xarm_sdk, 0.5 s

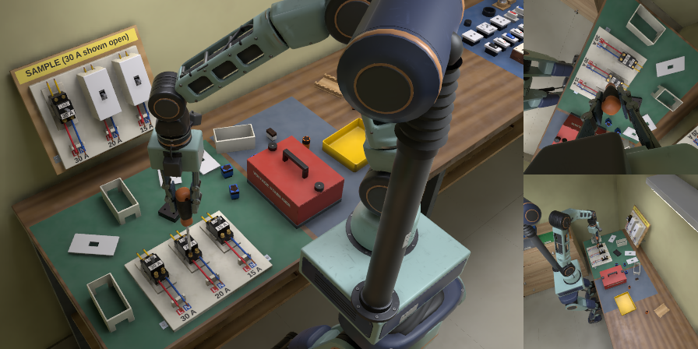R 326 293 1022, 0 -1 -100, 69 73 0, 32. Base. Camera -399 664 1920, 55 -44 -71, -62 -79 1
arm.set_servo_cartesian([326.2, 292.9, 1022.4, -179.7, 0.3, 136.7])
arm.set_gripper_position(196)
base.move(0.0, 0.0, 0.0)

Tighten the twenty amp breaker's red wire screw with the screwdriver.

arm.set_servo_cartesian([328.9, 296.0, 1022.3, -179.7, -0.1, 173.2])
arm.set_gripper_position(0)
